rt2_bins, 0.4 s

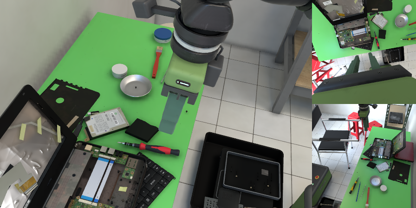R 786 225 260, 12 1 -99, 3 -100 -1, 34. Camera 737 584 674, 14 -67 -73, -96 -27 6

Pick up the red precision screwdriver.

0 147 72 137 129 91 138 176
